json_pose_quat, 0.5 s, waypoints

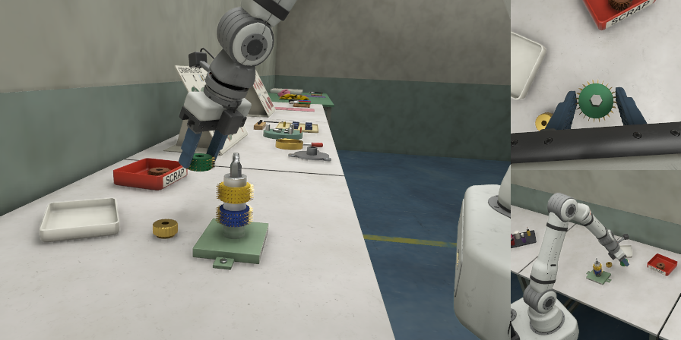R 593 64 101, 43 -9 -90, -20 -98 0, 52. Camera 196 607 254, 45 -86 -25, -88 -47 4
{"arm": {"position": [0.593, 0.064, 0.101], "rotation": [0.021, 0.969, -0.097, 0.226], "gripper": 0.052}}

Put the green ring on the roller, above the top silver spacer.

{"arm": {"position": [0.491, 0.132, 0.177], "rotation": [0.003, 0.975, -0.017, 0.223], "gripper": 0.049}}
